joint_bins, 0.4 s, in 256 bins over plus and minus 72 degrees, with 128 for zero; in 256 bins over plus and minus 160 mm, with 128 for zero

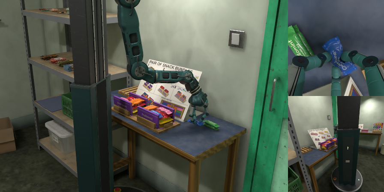R joints -36 2 82 -26 -51 -138, 398 183 47, 1 0 -100, -100 -7 -1, 22, tips 0 -19 152, 17 10 152, -17 10 152. Torso joints 824. Base. Camera 614 -1329 730, -30 89 -34, 95 32 1

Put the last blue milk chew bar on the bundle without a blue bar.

128 127 130 129 127 128 34 128 128 128 127 128 128 128 128 128 128 128 128 128
